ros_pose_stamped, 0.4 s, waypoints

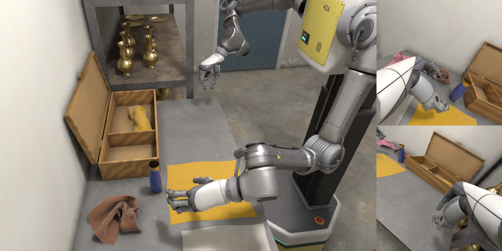R 488 -131 133, 5 19 -98, 97 21 9, 7, tips 16 34 134, 16 68 135, 7 47 80, -11 44 71. L 663 423 127, 44 -71 -55, -85 -52 -2, 75, tips 11 -6 134, 25 -96 136, 6 -96 135, -11 -96 131. Base. Camera 710 925 742, -9 -78 -61, -99 12 0
right_pose: {position: {x: 0.4885, y: -0.1309, z: 0.1334}, orientation: {x: -0.623, y: -0.776, z: -0.090, w: 0.041}}
right_gripper: {position: 0.0073}
right_thumb: {thumb_x: 0.0158, thumb_y: 0.0336, thumb_z: 0.1342}
right_index: {index_x: 0.0165, index_y: 0.0677, index_z: 0.1351}
right_middle: {middle_x: 0.0069, middle_y: 0.0466, middle_z: 0.0802}
right_ring: {ring_x: -0.0109, ring_y: 0.0437, ring_z: 0.0714}
left_pose: {position: {x: 0.6630, y: 0.4227, z: 0.1272}, orientation: {x: 0.764, y: -0.434, z: 0.419, w: 0.228}}
left_gripper: {position: 0.0746}
left_thumb: {thumb_x: 0.0112, thumb_y: -0.0055, thumb_z: 0.1341}
left_index: {index_x: 0.0251, index_y: -0.0964, index_z: 0.1359}
left_middle: {middle_x: 0.0064, middle_y: -0.0962, middle_z: 0.1354}
left_ring: {ring_x: -0.0112, ring_y: -0.0964, ring_z: 0.1312}
base: {forward: 0.0000, left: 0.0000, turn_left: 0.000}

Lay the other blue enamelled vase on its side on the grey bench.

right_pose: {position: {x: 0.4883, y: -0.1308, z: 0.1334}, orientation: {x: -0.623, y: -0.776, z: -0.090, w: 0.041}}
right_thumb: {thumb_x: 0.0152, thumb_y: 0.0335, thumb_z: 0.1341}
right_index: {index_x: 0.0161, index_y: 0.0679, index_z: 0.1352}
right_middle: {middle_x: 0.0067, middle_y: 0.0467, middle_z: 0.0802}
right_ring: {ring_x: -0.0109, ring_y: 0.0438, ring_z: 0.0717}
left_pose: {position: {x: 0.7185, y: 0.3606, z: 0.0745}, orientation: {x: 0.727, y: -0.376, z: 0.511, w: 0.263}}
left_gripper: {position: 0.0745}
left_thumb: {thumb_x: 0.0116, thumb_y: -0.0053, thumb_z: 0.1341}
left_index: {index_x: 0.0250, index_y: -0.0966, index_z: 0.1359}
left_middle: {middle_x: 0.0063, middle_y: -0.0958, middle_z: 0.1354}
left_ring: {ring_x: -0.0111, ring_y: -0.0965, ring_z: 0.1312}
base: {forward: 0.0000, left: 0.0001, turn_left: 0.001}
